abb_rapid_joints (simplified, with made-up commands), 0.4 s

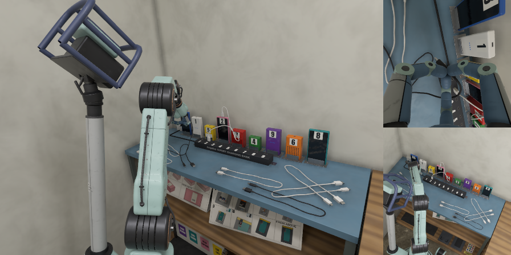R joints -40 10 82 -17 47 83, 518 350 138, 46 25 -85, 73 -65 21, 3, tips 0 -9 130, 8 4 133, -9 3 133. Torso joints 69. Base. Camera -293 -459 527, 69 64 -34, 65 -75 -11
MoveAbsJ [-39.6,9.8,81.7,-17.2,47.2,82.8], v10, fine, tool0;
g_MoveTo 2.6;
Set_thumb [0.0,-9.4,130.1];
Set_index [8.4,3.6,132.9];
Set_middle [-8.9,3.0,133.2];
Set_torso [69.3];
Set_base [0.0,0.0,0.0];

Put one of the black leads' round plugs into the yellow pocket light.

MoveAbsJ [-37.4,8.1,84.8,-36.1,42.6,71.8], v200, fine, tool0;
g_MoveTo 0.0;
Set_thumb [0.0,-9.6,131.1];
Set_index [3.7,2.3,130.0];
Set_middle [-2.8,1.9,129.3];
Set_base [-0.2,0.0,0.0];
